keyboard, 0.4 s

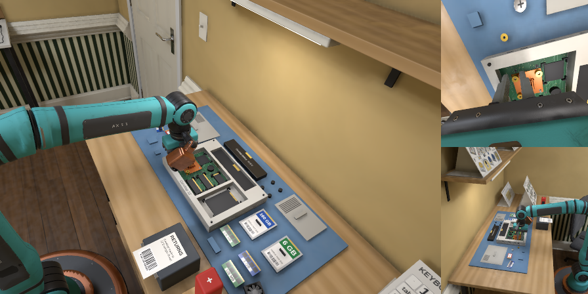R -84 694 679, 0 100 0, 85 0 53, 22. Base. Camera 743, 6 67 74, 100 -8 0

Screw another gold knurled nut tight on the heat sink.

> a1 f1 s2 q46 x4
